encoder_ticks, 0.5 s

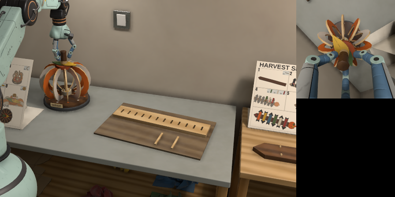R joints -6 48 49 -1 77 -111, 653 72 238, 1 0 -100, -46 89 0, 45, tips 0 -30 146, 27 15 146, -26 15 146. Torso joints 307. Base. Camera -774 -700 831, 86 22 -45, 26 -97 3
1976,2594,2608,2041,2923,784,45,0,-30,146,27,15,146,-26,15,146,307,0,0,2048

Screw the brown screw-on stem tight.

1978,2591,2617,2043,2919,539,45,0,-31,146,27,15,146,-26,15,146,307,0,0,2048
